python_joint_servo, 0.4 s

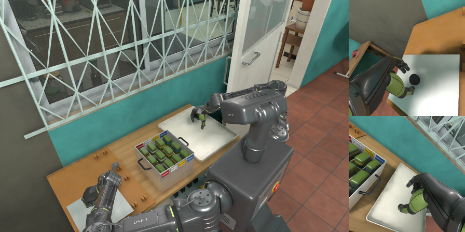R joints 104 68 -106 126 59 -70 74, 454 -259 204, 0 4 -100, 99 -12 -1, 38, tips 15 10 125, 15 83 125, 6 43 74, -10 40 64, -22 40 58. L joints 79 61 -99 102 42 -71 91, 517 366 78, -1 1 -100, -80 -60 0, 50, tips 15 -14 124, 24 -79 125, 7 -79 125, -10 -40 66, -22 -39 60. Torso joints 338. Base. Camera -184 574 1089, 55 -56 -62, -72 -70 -1
right.servo_j([1.817, 1.180, -1.841, 2.207, 1.021, -1.213, 1.283])
right.gripper.move(0.038)
right.move_thumb(0.015, 0.010, 0.125)
right.move_index(0.015, 0.083, 0.125)
right.move_middle(0.006, 0.043, 0.074)
right.move_ring(-0.010, 0.040, 0.064)
right.move_little(-0.022, 0.040, 0.058)
left.servo_j([1.384, 1.070, -1.726, 1.783, 0.730, -1.243, 1.596])
left.gripper.move(0.050)
left.move_thumb(0.015, -0.014, 0.124)
left.move_index(0.024, -0.079, 0.125)
left.move_middle(0.007, -0.079, 0.125)
left.move_ring(-0.010, -0.040, 0.066)
left.move_little(-0.022, -0.039, 0.060)
torso.move(0.338)
base.move(0.000, 0.000, 0.000)

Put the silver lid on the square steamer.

right.servo_j([1.865, 1.334, -1.845, 2.176, 1.090, -1.193, 1.066])
right.move_thumb(0.015, 0.009, 0.125)
right.move_middle(0.006, 0.044, 0.073)
right.move_ring(-0.010, 0.040, 0.066)
right.move_little(-0.021, 0.039, 0.060)
left.servo_j([1.380, 1.062, -1.727, 1.773, 0.729, -1.241, 1.600])
left.move_little(-0.021, -0.039, 0.059)
